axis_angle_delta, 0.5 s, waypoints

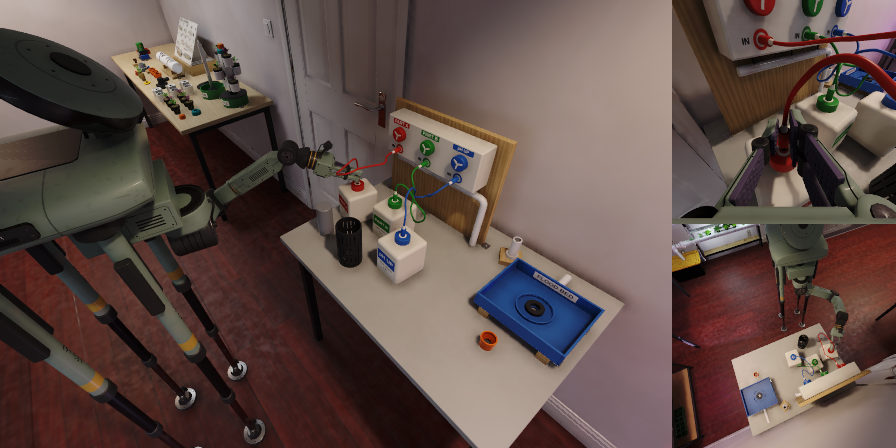R 784 109 193, 81 -46 -37, -49 -87 1, 13. Base. Camera 316 -769 864, 29 68 -67, 89 -45 -7

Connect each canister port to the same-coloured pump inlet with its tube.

position: 0.0 0.0 -1.3; rotation: 0.30 0.27 0.91 0.5; gripper: 0.0
base: 0.0 0.0 0.0
